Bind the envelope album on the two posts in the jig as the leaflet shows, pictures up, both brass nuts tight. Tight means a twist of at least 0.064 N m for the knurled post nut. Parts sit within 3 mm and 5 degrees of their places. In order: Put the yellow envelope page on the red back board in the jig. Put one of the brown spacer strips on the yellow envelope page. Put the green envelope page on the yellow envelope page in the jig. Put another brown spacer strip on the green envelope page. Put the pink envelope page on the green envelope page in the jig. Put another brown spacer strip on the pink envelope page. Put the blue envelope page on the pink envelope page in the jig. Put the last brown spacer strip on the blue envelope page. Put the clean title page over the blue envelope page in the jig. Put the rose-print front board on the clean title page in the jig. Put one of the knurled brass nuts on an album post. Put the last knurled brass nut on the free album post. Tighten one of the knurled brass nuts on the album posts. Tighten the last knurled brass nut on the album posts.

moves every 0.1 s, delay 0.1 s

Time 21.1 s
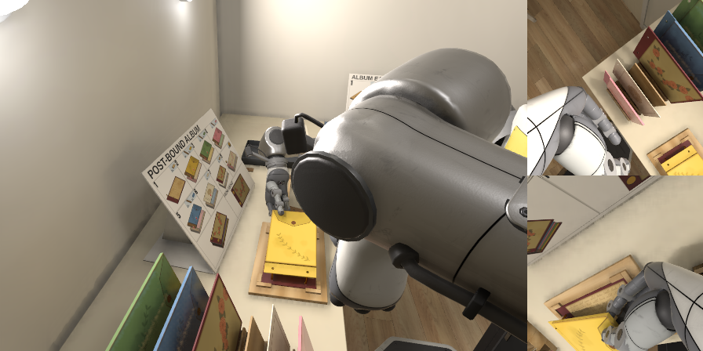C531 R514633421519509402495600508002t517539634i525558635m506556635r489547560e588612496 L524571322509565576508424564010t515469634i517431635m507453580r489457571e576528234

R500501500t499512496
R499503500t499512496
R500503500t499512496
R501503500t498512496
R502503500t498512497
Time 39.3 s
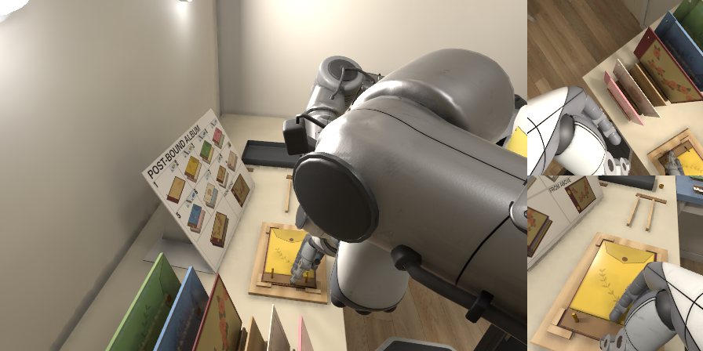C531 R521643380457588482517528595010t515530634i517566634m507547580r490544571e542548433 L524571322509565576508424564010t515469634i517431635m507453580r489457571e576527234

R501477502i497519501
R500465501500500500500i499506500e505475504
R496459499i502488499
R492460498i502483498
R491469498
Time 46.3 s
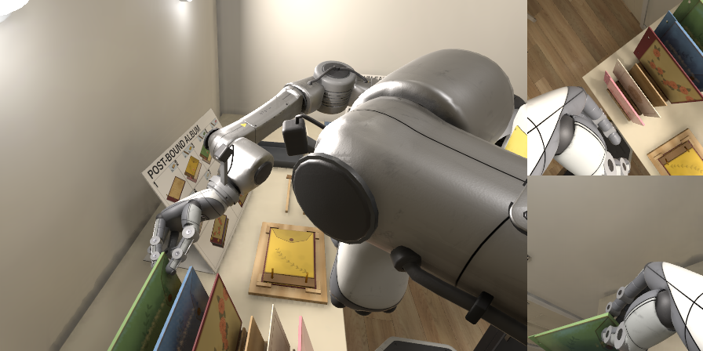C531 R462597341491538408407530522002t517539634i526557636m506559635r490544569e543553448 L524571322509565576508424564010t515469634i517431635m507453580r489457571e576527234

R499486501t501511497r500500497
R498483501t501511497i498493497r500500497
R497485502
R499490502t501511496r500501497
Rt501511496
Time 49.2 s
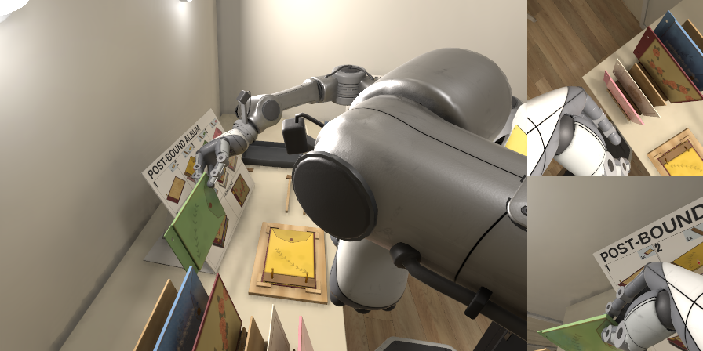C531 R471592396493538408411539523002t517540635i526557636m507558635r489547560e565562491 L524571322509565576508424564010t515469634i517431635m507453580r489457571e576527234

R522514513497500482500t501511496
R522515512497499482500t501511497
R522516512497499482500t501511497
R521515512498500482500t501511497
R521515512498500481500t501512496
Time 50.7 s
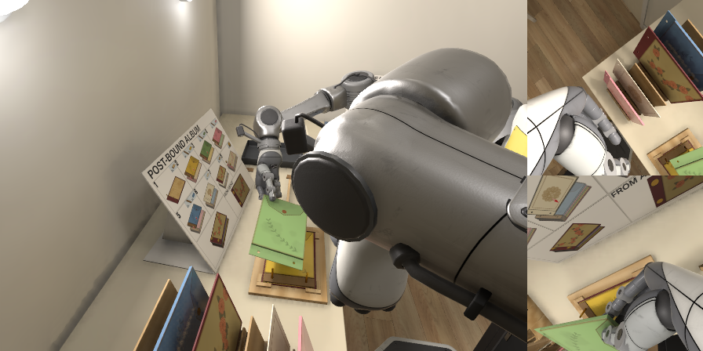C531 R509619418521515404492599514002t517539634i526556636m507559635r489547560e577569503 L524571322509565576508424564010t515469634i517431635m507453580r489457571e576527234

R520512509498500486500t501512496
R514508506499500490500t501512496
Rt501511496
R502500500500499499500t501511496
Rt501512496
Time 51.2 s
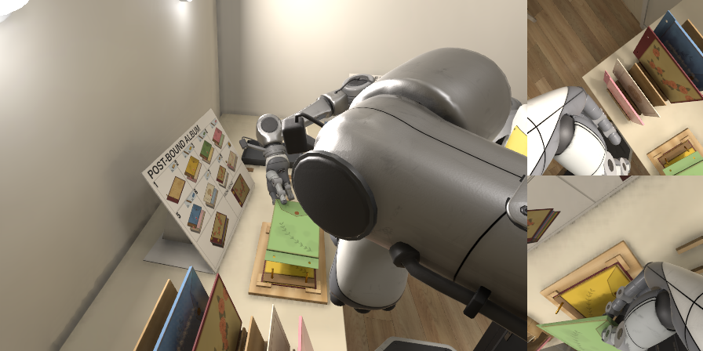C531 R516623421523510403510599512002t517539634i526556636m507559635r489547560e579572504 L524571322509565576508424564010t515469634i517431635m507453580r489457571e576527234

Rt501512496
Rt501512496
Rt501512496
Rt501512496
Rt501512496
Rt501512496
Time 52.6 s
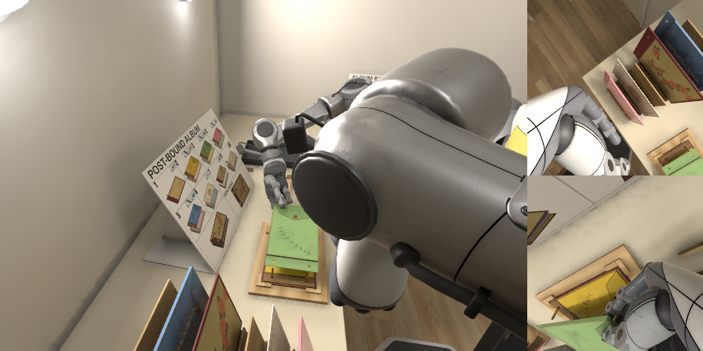C531 R515627421525510404513598513002t517539634i526556635m507559635r489547560e577575502 L524571322509565576508424564010t515469634i517431635m507453580r489457571e576527234

R501501500t501512496
Rt501512496
Rt501512497
Rt501512497
R501499500500501501500t501512497
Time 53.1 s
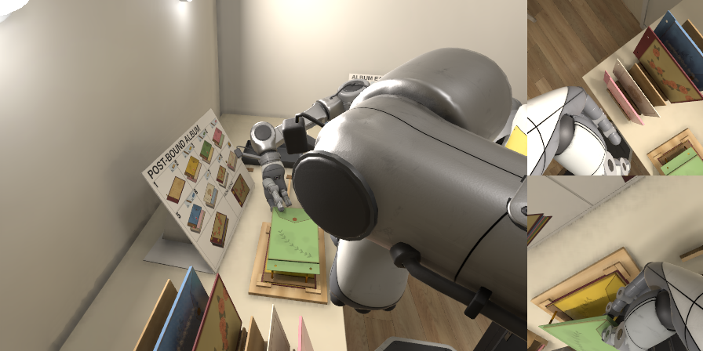C531 R514629421526510404515598514002t517539634i526556636m506558635r489547560e576576501 L524571322509565576508424564010t515469634i517431635m507453580r489457571e576527234

R501499501500503502500t501512496
R501499501500502502500t501512496
Rt501512496
Rt501512496
Rt501512496
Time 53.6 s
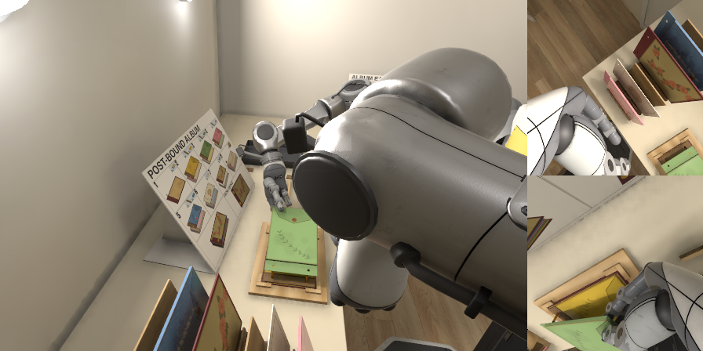C531 R514629421523511403513598514002t517539635i526556636m506558635r489547560e577575502 L524571322509565576508424564010t515469634i517431635m507453580r489457571e576527234

Rt501512496
R501500500t501512496
R500500500t500512496
R500501500t500512496
R501502500t500512496m500497499
R500502500t500512496
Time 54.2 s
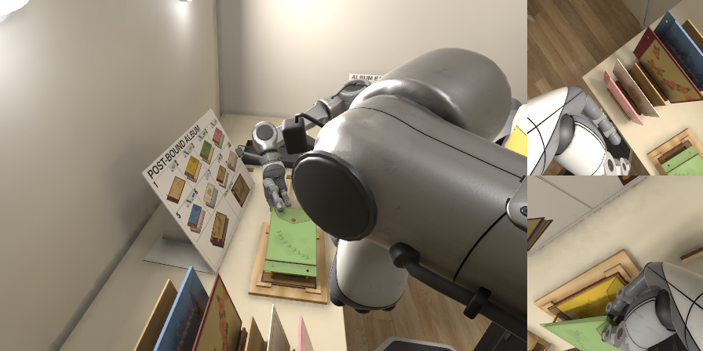C531 R514630421523511403513598514002t517539635i526556636m506558635r489547560e577576502 L524571322509565576508424564010t515469634i517431635m507453580r489457571e576527234

R499501500t500512496
R501500500t500512496
R503500500t500512496
R504501500t500512496e500498500
Rt500512496
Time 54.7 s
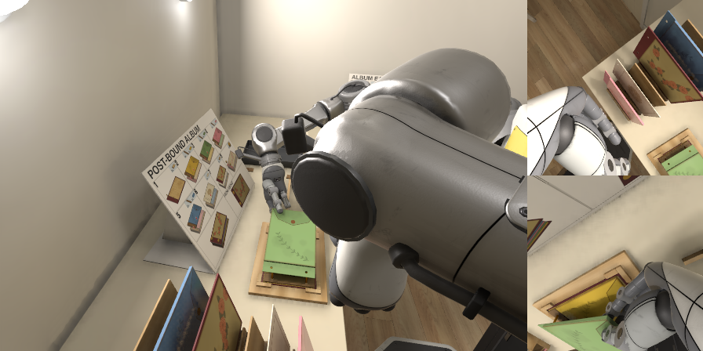C531 R514631421523511403513598514002t517539635i526556636m507559635r489547560e577576502 L524571322509565576508424564010t515469634i517431635m507453580r489457571e576527234

R501501500t500512496
R500502500t500512496
R500503500t500512496
R501503500t500512496
R501503500t500512496
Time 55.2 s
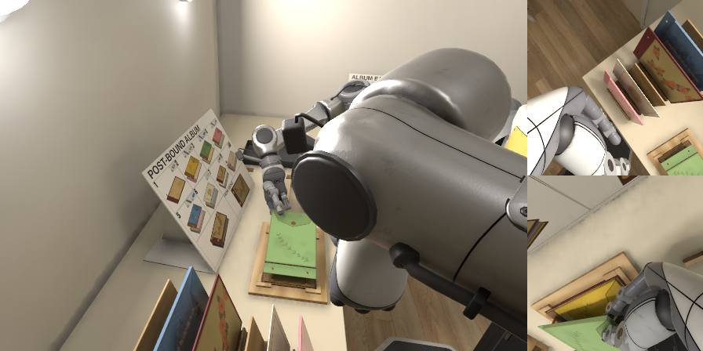C531 R514632421523511403513598514002t517540635i526556636m507559635r489547560e576576501 L524571322509565576508424564010t515469634i517431635m507453580r489457571e576527234

R501502500t500512496
R501501499t500512496
Rt500512496
Rt500512496
Rt500512496
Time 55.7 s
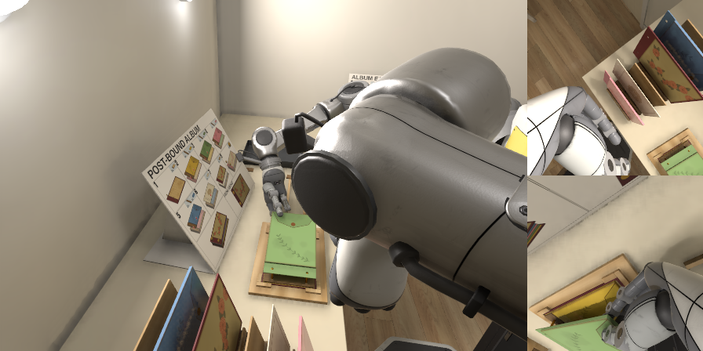C531 R514634421523511403513598514002t517540635i526556636m507559635r489547560e576577501 L524571322509565576508424564010t515469634i517431635m507453580r489457571e576527234

R501498499t500512496
R501494499t500512496
R501490499t500512496
R501489499t500512496
R501490500t500512496
R501493500t500512496
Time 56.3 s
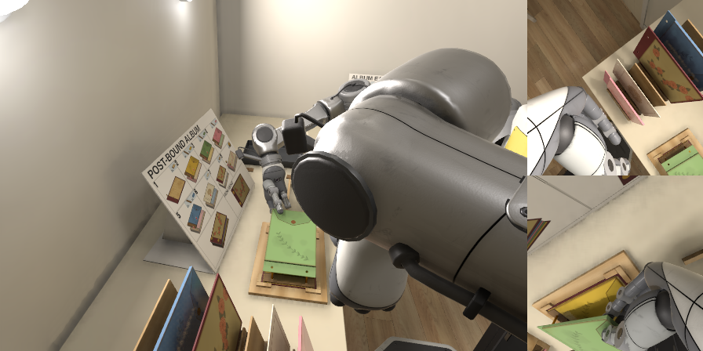C531 R514631421523511403513598514002t517540635i526556636m507559635r489547560e577575502 L524571322509565576508424564010t515469634i517431635m507453580r489457571e576527234

R501497500t500512496
Rt500512496m500496498
Rt499512496
R501500500t499512496
R502503501t499512496
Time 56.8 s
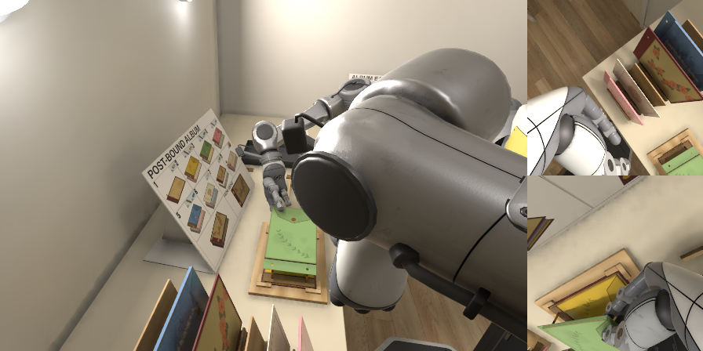C531 R514629421523511403513598514002t517540635i526556636m507559635r489547560e577575502 L524571322509565576508424564010t515469634i517431635m507453580r489457571e576527234

R504507502t499512496
R503506501t499512496
R501504500t499512496
R500502500t499512496m500497499
R500501500t499512496
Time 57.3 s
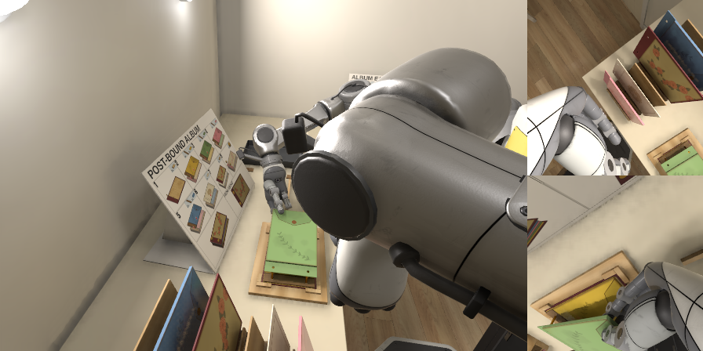C531 R514632422523511403513598514002t517540635i526556636m507559635r489547560e577576502 L524571322509565576508424564010t515469634i517431635m507453580r489457571e576527234

R501500500t499512496
R503500500t499512496
R504500500t499512496
R503501500t499512496
R501501500t499512496
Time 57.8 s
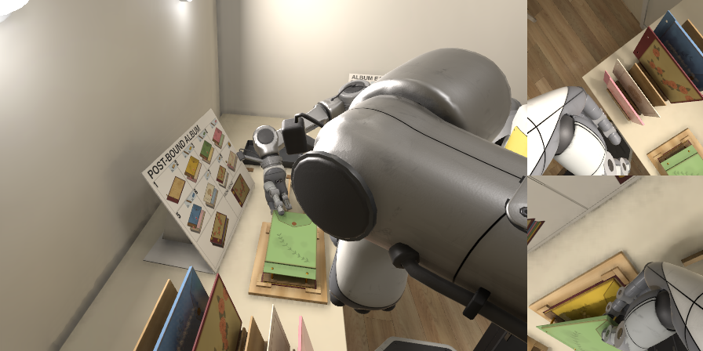C531 R515633422523511403513598514002t517540635i526556636m507559635r489547560e577577502 L524571322509565576508424564010t515469634i517431635m507453580r489457571e576527234

R500501500t499512496
R500502500t499512496
R500503500t499512496
R501503500t499512496
R501503501t499512496
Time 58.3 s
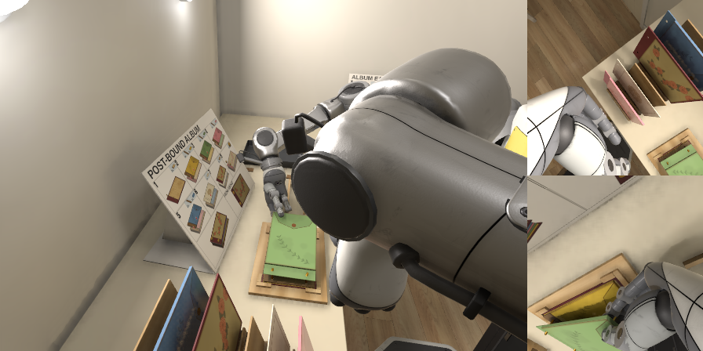C531 R515634422523511403513598514002t517540635i526556636m507559635r489547560e577578502 L524571322509565576508424564010t515469634i517431635m507453580r489457571e576527234

Rt499512496
Rt499512496
Rt499512496
Rt499512496
R501499500t499512496m499496498
R501500499503500500500t499512496
R501502499507500499500t499512496
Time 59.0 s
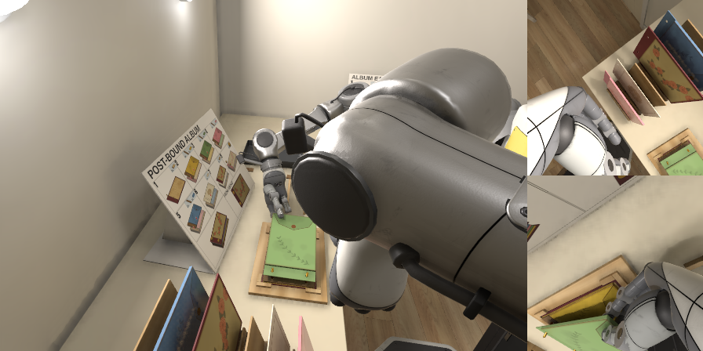C531 R515635422523511403513598514002t517540635i526556636m507559635r489547560e577578501 L524571322509565576508424564010t515469634i517431635m507453580r489457571e576527234

R501503500509500499500t499512496
R501503500510500499500t499512496
R501503499510500499500t499512496
R501503499510500499500t499512496
R501503499510500499500t499512496
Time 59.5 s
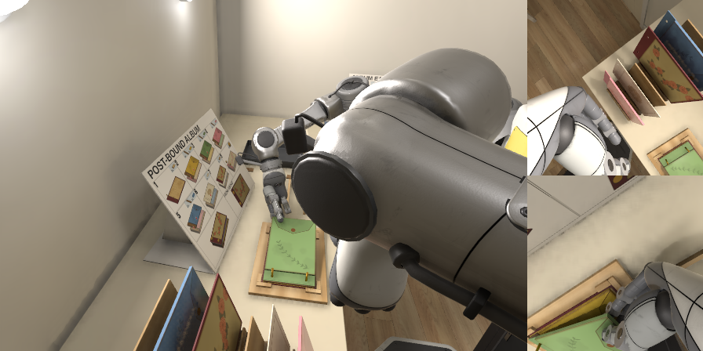C531 R515638421523527407515594531002t517540634i526556636m507559635r489547560e574573500 L524571322509565576508424564010t515469634i517431635m507453580r489457571e576527234

R501503498510500498500t499509497i498495498m500496498e488488490
R501502498510500498500t500503499i499498499m500498499
R500501497510500499500t500499500i500501500m500499500
R501500496511500499500t500499500m500500499
R501498496512500498500t500499500i500501500m500500499
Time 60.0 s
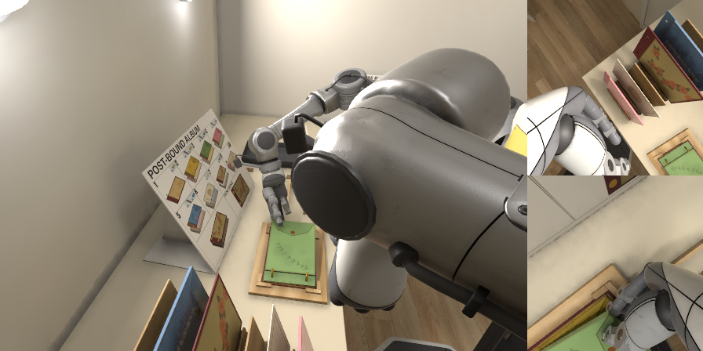C531 R514640421524543413517586548005t517539634i526558636m507561636r489547560e569567496 L524571322509565576508424564010t515469634i517431635m507453580r489457571e576527234

R500497495512500498500t500499500i500501500m500500499
R500497495512499499500t500497500i500503500m499502500
R500497496511499499500t499494500i500508500m499505500r500499503
R501498499510500498500t499491499i500511499m499509499r500497507
R501498505506500499500t499494500i500509500m500507500r500497507
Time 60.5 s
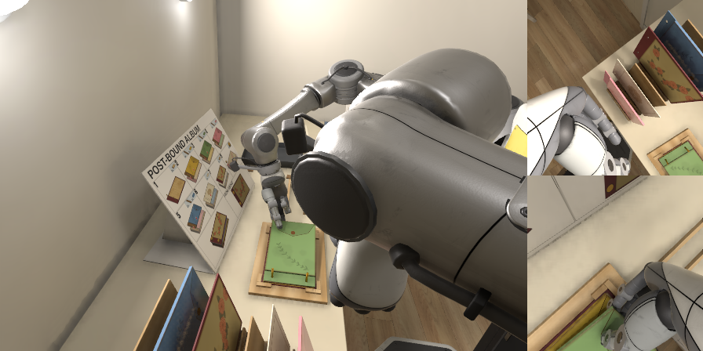C531 R514640420526559423519575564012t516535635i526561636m506565636r489547561e563559489 L524571322509565576508424564010t515469634i517431635m507453580r489457571e576527234

R502499511t500499500m500503500r500498507
R503500513501500500500m501499500
R504498513r500500503
R503486514500500500500
R503472515e508484507
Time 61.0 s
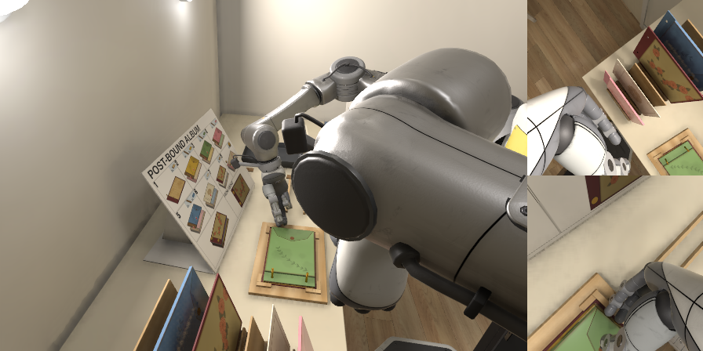C531 R515639425526563427520571568023t515531634i526570636m507570635r489544571e564557490 L524571322509565576508424564010t515469634i517431635m507453580r489457571e576527234

R505461517e511476508
R506457519e514477510
R506464517
R505476512
R502488507
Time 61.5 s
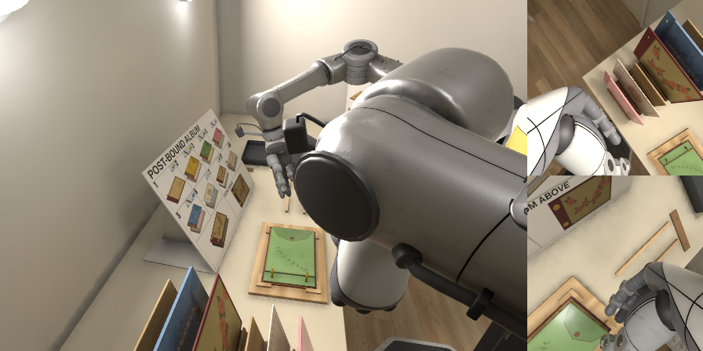C531 R517620434525563427520571568023t515531634i526570636m507570635r489544571e571546496 L524571322509565576508424564010t515469634i517431635m507453580r489457571e576527234

hold
R501499500
hold
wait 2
Rt500499500i500502500m500499500
Rt498491502i498512503m499491494
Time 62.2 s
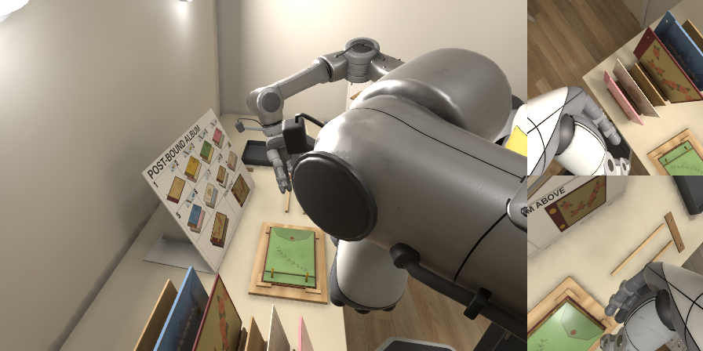C531 R517618435526563427520571568023t515531634i526570636m507570635r489544571e572545496 L524571322509565576508424564010t515469634i517431635m507453580r489457571e576527234

Rt496476502i496527502m498480475
Rt494465500i492535499m499479458
Rt495469497i493529496m500488456
Rt497481496i494516496m501499474
Rm501500488
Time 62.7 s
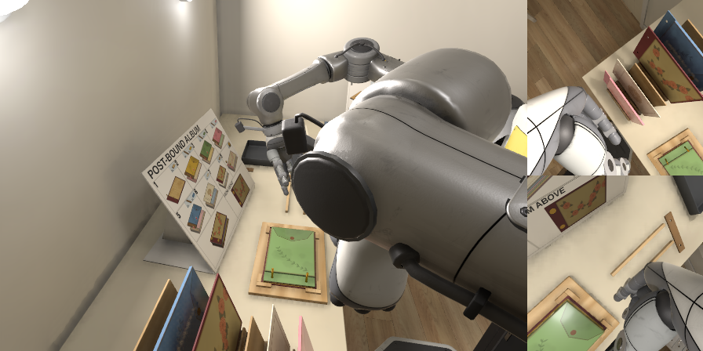C531 R517619435526563427520571568056t511503636i520603637m505547601r489544571e572545496 L524571322509565576508424564010t515469634i517431635m507453580r489457571e576527234

Rm501500495
hold
R503499506502501502500t501506501i500497501m500500499
R507499515506502505500t501510501i500493501
R511498524510503507500t502512501i500490501
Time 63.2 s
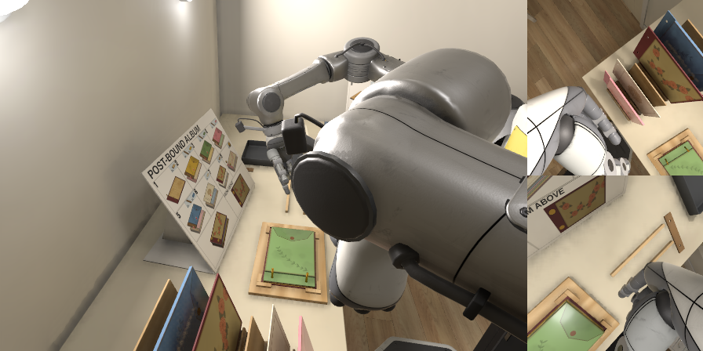C531 R517619436525564428519570569072t509491633i516612634m507547580r489544571e573545497 L524571322509565576508424564010t515469634i517431635m507453580r489457571e576527234

R514498530513504509500t502511500i500490500
R516499534514505510500t502510500i500491500
R515499535515505510500t502510500i500490500
R515501534515505510500t502511500i500490500e522485509
R515502533515505510500t502511500i500489500
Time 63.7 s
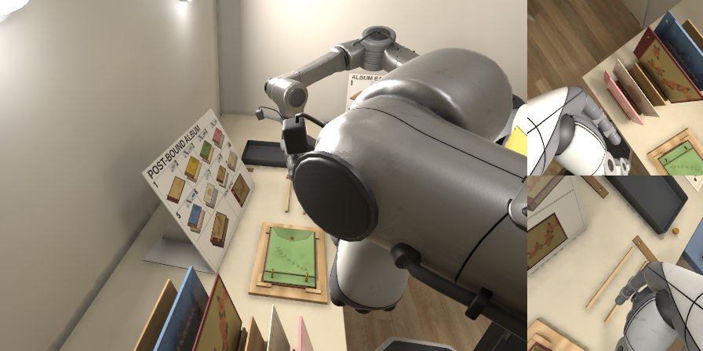C531 R523619451509580441515557580049t512508634i516597636m507547580r489544571e586537505 L524571322509565576508424564010t515469634i517431635m507453580r489457571e576527234

R515504533515505510500t502510500i500489500
R515506533515505510500t501509500i500489500
R515508533516505510500t501507500i500489500
R515511532516505510500t501506500i500489500
R514513531515505510500t501507500i500494500
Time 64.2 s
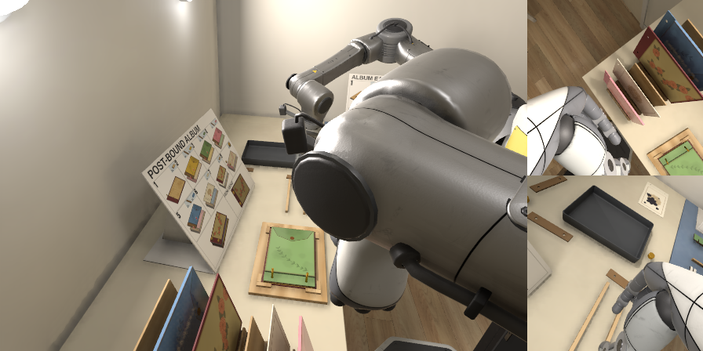C531 R530623473485594468514534593023t514524634i516578636m507547580r489544571e599532510 L524571322509565576508424564010t515469634i517431635m507453580r489457571e576527234

R514515531515506510500t500502500i500495500
R514516532516506510500t501503500e501504502
R515516531516505510500t499500500i500497499e499504501
R513514528514505509500t500506499i500493498m500500498r500500499
R511512523512504507500t500501500i499499500m500499500r500500501
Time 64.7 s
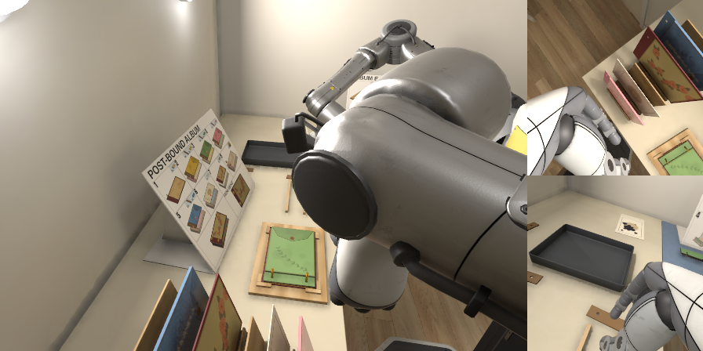C531 R536631492464593497519510598013t515529634i517570636m507547580r489544571e604534513 L524571322509565576508424564010t515469634i517431635m507453580r489457571e576527234

R508508515508503505500t500502500i500499500m500499500r500500501
Rt500505499i501496499m500500499r500500499
Rt500500501i500502500m500501500r500499500
Rr500499500
Ri499504501r500500501
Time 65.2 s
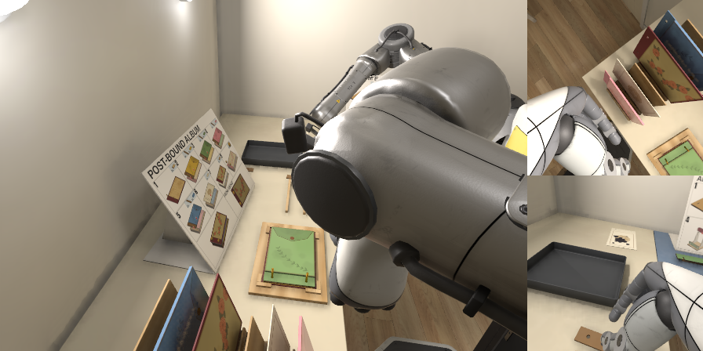C531 R539635499457590509522501597006t516534634i517566634m507547579r489543571e604537514 L524571322509565576508424564010t515469634i517431635m507453580r489457571e576527234

R501504501501500500500t500499500
R501513501
R500520500
R500524500
R501521500
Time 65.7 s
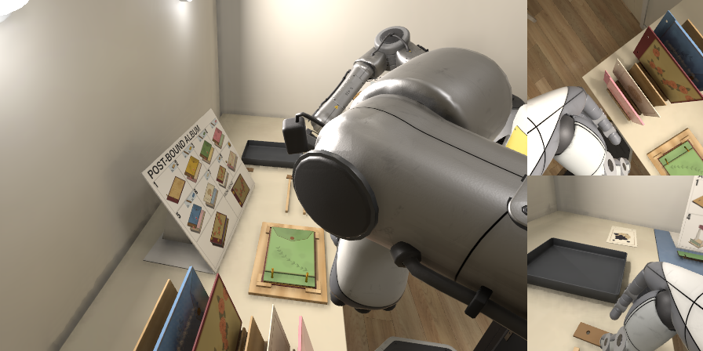C531 R539640499457590510522500597011t515531634i516570635m507547580r489543572e600540513 L524571322509565576508424564010t515469634i517431635m507453580r489457571e576527234

R501514500
R501508500
R501506500
R501505500
hold
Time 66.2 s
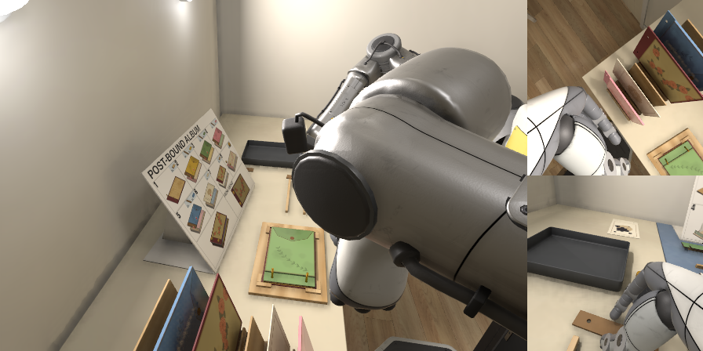C531 R539648499457590510522500597011t515531634i516570635m507547580r489543572e596544512 L524571322509565576508424564010t515469634i517431635m507453580r489457571e576527234

hold
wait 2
R501500500t500501500i500499500
Rt501505500i500495500
hold
Rt501505500i501495500
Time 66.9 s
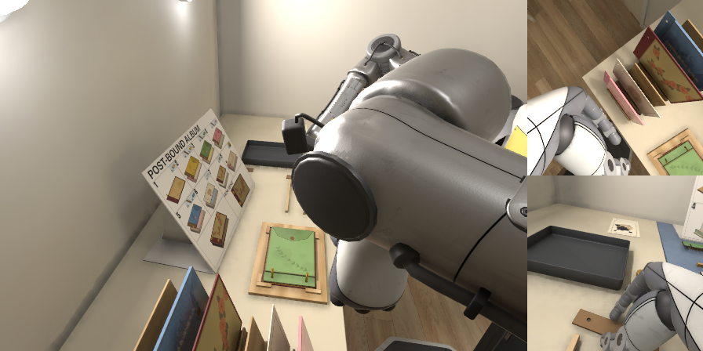C531 R539648499457590510522500597009t516533634i517568635m507547580r489543572e596544512 L524571322509565576508424564010t515469634i517431635m507453580r489457571e576527234

Rt501505500i501495500
Rt501505500i501495500
Rt501506500i500494500
Rt501506500i500494500
Rt501506500i500493500
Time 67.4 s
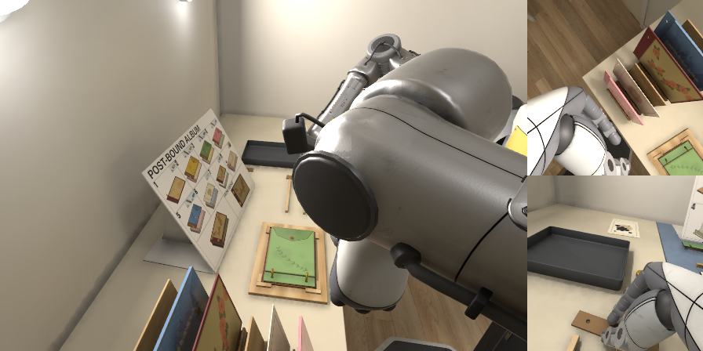C531 R539648499457590510522500597000t516538635i517562636m507547580r489543572e596544512 L524571322509565576508424564010t515469634i517431635m507453580r489457571e576527234

Ri501496499
Rt500506498i501493498m500500499r500500499
Rt501508496i502491496m500500496r500500497
Rt501508497
R501498500t501509497i501492497m500500497r500500497
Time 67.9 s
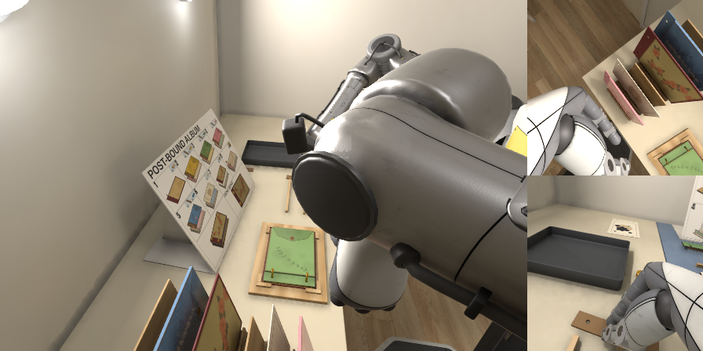C531 R539648499457590510523500597000t517540635i518558636m507547577r489543570e596544512 L524571322509565576508424564010t515469634i517431635m507453580r489457571e576527234

R501495500t501510497m500500497r500500497
R501491500t501510497i500495498m500500497r500500497
R501488500t501508498i500498499m500500497r500500497
R501481500r500501498e506488500
R501474500
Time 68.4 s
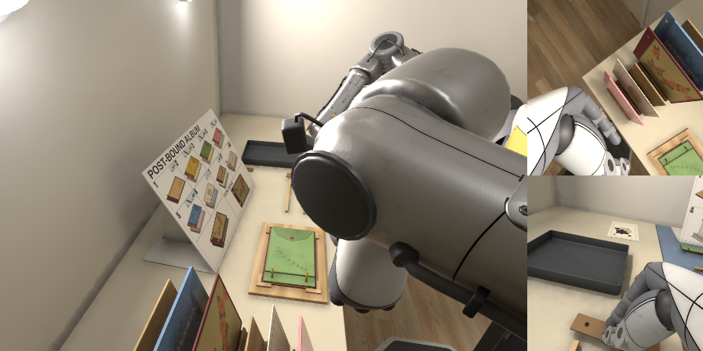C531 R539644499457590510522500597000t516538636i518555635m507547573r489544565e598543513 L524571322509565576508424564010t515469634i517431635m507453580r489457571e576527234

R501475499m500500501r500501500
R501482499
R501491500
R500497500
hold
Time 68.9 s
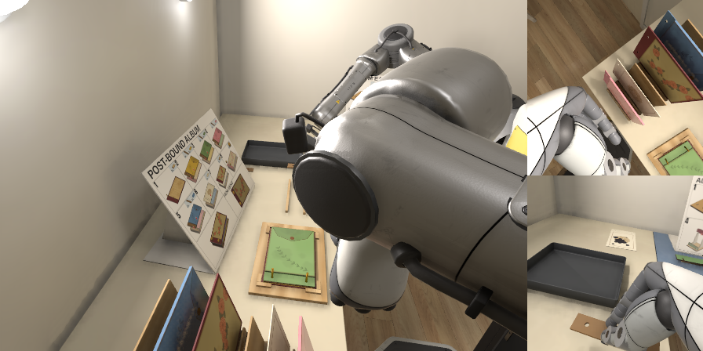C531 R539635499457590510522500597000t516537636i518555635m507547573r489545565e603537513 L524571322509565576508424564010t515469634i517431635m507453580r489457571e576527234

hold
R500497490
R498495479
R494493466
R492491456499499501500e465497481
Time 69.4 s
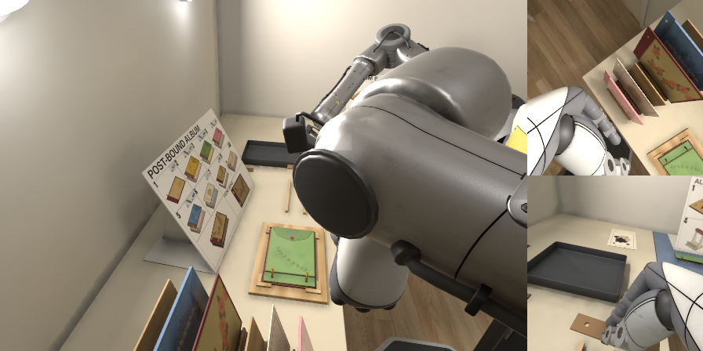C531 R538633493457590510522500597000t516538636i518555635m507547573r489545565e600537512 L524571322509565576508424564010t515469634i517431635m507453580r489457571e576527234

R491490452
R491490450499499500500
R492490450499499500500t501510497i500497498
R492491451499498501500i501496498m500500499
R491492451t501511497r500500499
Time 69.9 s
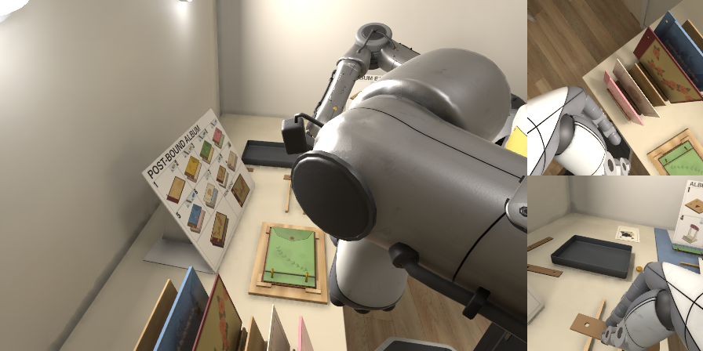C531 R533628466456589508521502598000t516538636i518555635m507547573r489545565e580536500 L524571322509565576508424564010t515469634i517431635m507453580r489457571e576527234

R491493451498499500500t501512497i501495498m500500498r500501498e465500466
R491494451498499500500t502512497i501495498m500500498
R492494450499498501500t502512497m500501498
R492496451r500500499
R492497451499499501500
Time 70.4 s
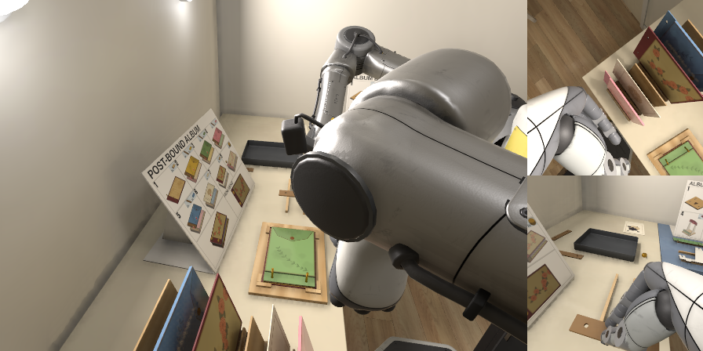C531 R528625441455589506518503598000t516537636i519554635m507548571r489546563e562536481 L524571322509565576508424564010t515469634i517431635m507453580r489457571e576527234

R491499451498499501500e476497456
R491500451498498501500e479492450
R492500451e481500453
R492501451e483508457
R492502452498498501500e487508458
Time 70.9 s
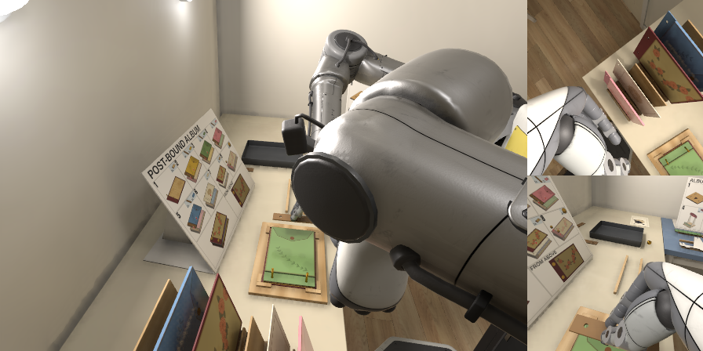C531 R523625411454589504517504599000t516537636i519554635m507548570r489545562e549536455 L524571322509565576508424564010t515469634i517431635m507453580r489457571e576527234

R492502451e491500453
R492502452e494496450
R493502454499498501500
R494501465
R496500478
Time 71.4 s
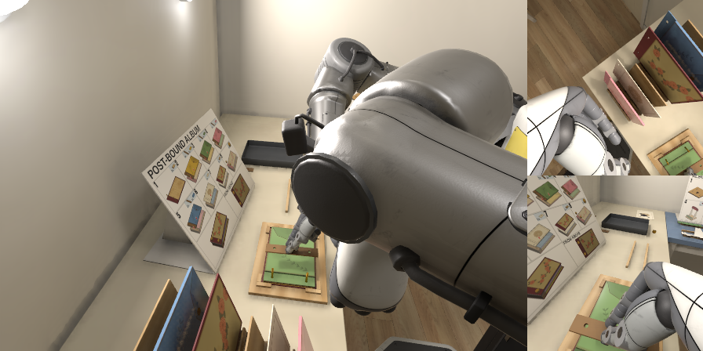C531 R518626384453588502514506599000t516537636i519554635m507548570r489545562e544538429 L524571322509565576508424564010t515469634i517431635m507453580r489457571e576527234

R499500490
Rt501511496i500497498m500500499
Rt501509497i500499499m500499501r500500501
R501499501499500500500m500499502r500500502
R501500500r500499502
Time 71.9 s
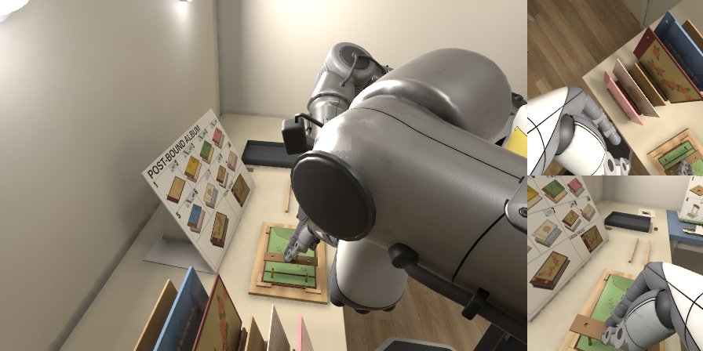C531 R517627380453588501514507599000t516537635i518555635m507548571r489545563e543539424 L524571322509565576508424564010t515469634i517431635m507453580r489457571e576527234

R501507501498500500500m500500502r500499502
R502515502498501501500
R502517502498502501500
R502515501498501500500
R502509501498501500500
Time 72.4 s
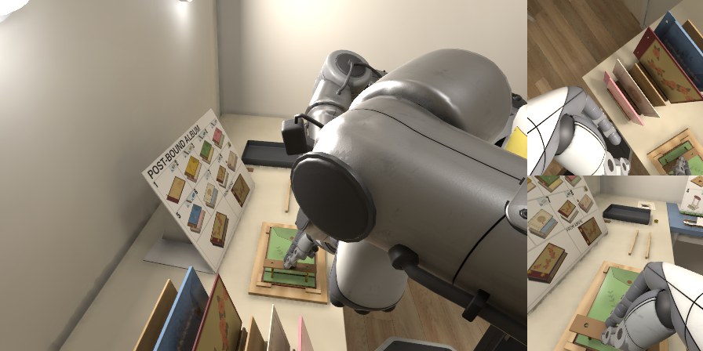C531 R517633380452588499515510598000t516537635i518555635m507548573r489544565e543543424 L524571322509565576508424564010t515469634i517431635m507453580r489457571e576527234

R502503501
hold
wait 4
R500499502
hold
R501499501
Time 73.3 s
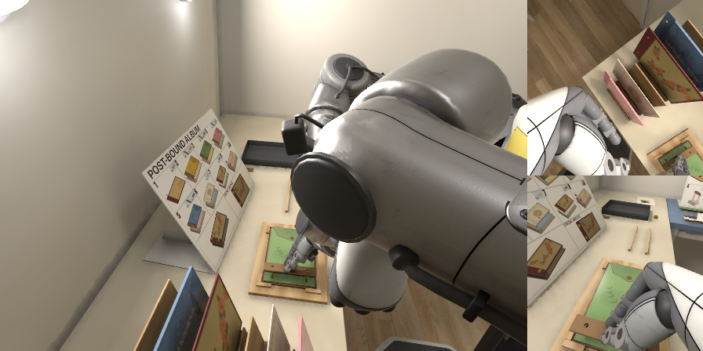C531 R517635380452588498516511598000t516537635i518555635m507548573r489544565e542545425 L524571322509565576508424564010t515469634i517431635m507453580r489457571e576527234

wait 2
R502501501501500500500
R502503501
R501505500
R501504500
R501502501
